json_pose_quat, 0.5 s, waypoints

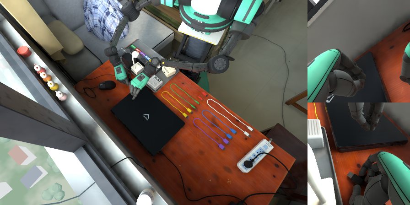R 523 -258 -3, -21 31 -93, 82 58 0, 11, tips 17 28 106, 17 65 108, 6 43 74, -10 40 66, -22 39 60. L 612 -167 63, 41 -11 -90, -87 24 -43, 0, tips 15 -42 123, 21 -51 126, 4 -50 125, -12 -51 122, -28 -89 109. Base. Camera 917 175 878, -34 -23 -91, -49 87 -3
{"right": {"position": [0.523, -0.258, -0.003], "rotation": [0.167, -0.452, -0.872, -0.088], "gripper": 0.011, "thumb": [0.017, 0.028, 0.106], "index": [0.017, 0.065, 0.108], "middle": [0.006, 0.043, 0.074], "ring": [-0.010, 0.040, 0.066], "little": [-0.022, 0.039, 0.060]}, "left": {"position": [0.612, -0.167, 0.063], "rotation": [0.132, -0.591, 0.776, -0.173], "gripper": 0.000, "thumb": [0.015, -0.042, 0.123], "index": [0.021, -0.051, 0.126], "middle": [0.004, -0.050, 0.125], "ring": [-0.012, -0.051, 0.122], "little": [-0.028, -0.089, 0.109]}, "base": [0.000, 0.000, 0.000]}

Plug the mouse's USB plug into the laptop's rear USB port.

{"right": {"position": [0.523, -0.258, -0.009], "rotation": [0.168, -0.448, -0.874, -0.088], "gripper": 0.005, "thumb": [0.017, 0.031, 0.106], "index": [0.018, 0.060, 0.108], "middle": [0.006, 0.044, 0.074], "ring": [-0.010, 0.040, 0.065], "little": [-0.021, 0.039, 0.059]}, "left": {"thumb": [0.016, -0.044, 0.123], "index": [0.021, -0.049, 0.125], "ring": [-0.013, -0.052, 0.122], "little": [-0.027, -0.090, 0.108]}}
